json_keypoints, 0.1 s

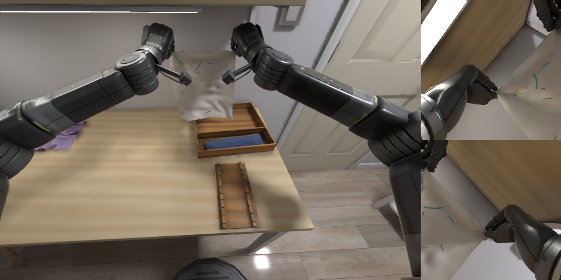R 739 -124 352, 88 3 -47, 44 29 85, 0, tips 15 40 125, 21 53 126, 4 49 127, -12 47 122, -28 49 110. L 733 98 352, 88 2 -47, -46 26 -85, 0, tips 14 -38 125, 23 -50 126, 3 -50 126, -12 -47 122, -28 -49 109. Base. Head -3 36. Camera 170 -7 497, 69 -4 -72, -5 -100 1
{"right": {"points": [633.2, -127.8, 408.5, 734.4, -126.8, 343.2, 743.3, -120.9, 360.2], "thumb": [15.0, 40.1, 125.4], "index": [20.7, 53.0, 126.3], "middle": [4.3, 49.1, 126.6], "ring": [-12.5, 46.7, 121.9], "little": [-27.9, 48.7, 109.6]}, "left": {"points": [626.8, 95.4, 408.2, 728.0, 100.5, 343.2, 737.2, 95.3, 360.1], "thumb": [14.1, -38.0, 124.9], "index": [22.6, -50.1, 125.6], "middle": [3.5, -49.8, 125.6], "ring": [-12.3, -46.8, 121.5], "little": [-28.1, -49.4, 108.7]}, "base": [0.0, 0.0, 0.000], "head": [-0.053, 0.629]}

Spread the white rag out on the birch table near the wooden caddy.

{"right": {"points": [632.7, -127.4, 408.9, 733.9, -126.6, 343.6, 742.8, -120.8, 360.5], "thumb": [16.0, 54.2, 121.0], "index": [20.0, 44.6, 123.4], "middle": [4.7, 43.9, 123.9], "ring": [-12.5, 47.4, 121.1], "little": [-27.8, 48.6, 109.7]}, "left": {"points": [626.2, 96.6, 408.5, 727.4, 101.7, 343.5, 736.6, 96.5, 360.5], "thumb": [16.3, -51.6, 120.4], "index": [20.7, -41.3, 122.3], "middle": [3.8, -48.1, 124.9], "little": [-27.9, -49.3, 108.7]}, "base": [-9.2, 56.1, 0.000], "head": [-0.053, 0.631]}
